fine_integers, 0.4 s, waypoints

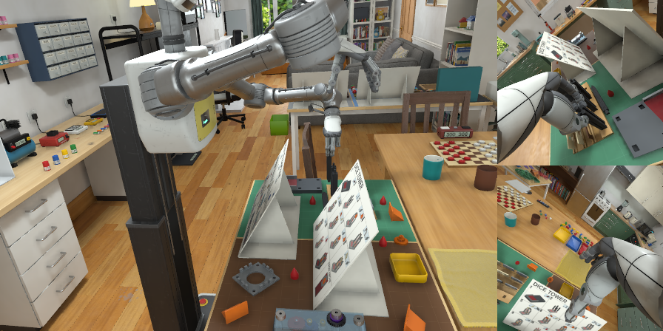R 563 7 526, 0 0 -100, 100 0 0, 104, tips 9 -10 133, 25 112 135, 7 113 135, -11 113 131. L 517 363 181, 0 0 -100, -6 100 0, 15, tips 16 -36 133, 25 -66 135, 7 -67 135, -11 -47 60. Base. Camera 460 -1066 769, -18 90 -40, 98 16 -8
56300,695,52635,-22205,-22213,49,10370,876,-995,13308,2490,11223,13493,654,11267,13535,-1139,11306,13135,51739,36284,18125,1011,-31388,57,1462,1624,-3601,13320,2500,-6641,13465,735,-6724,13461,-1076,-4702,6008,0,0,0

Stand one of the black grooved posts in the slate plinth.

56187,786,52684,-22213,-22219,54,10370,876,-993,13308,2491,11222,13493,654,11266,13535,-1140,11305,13136,47261,43166,17614,717,-31399,266,0,1785,-5385,12669,2431,-5752,13214,659,-5865,13109,-1074,-4640,6041,-5,2,-4
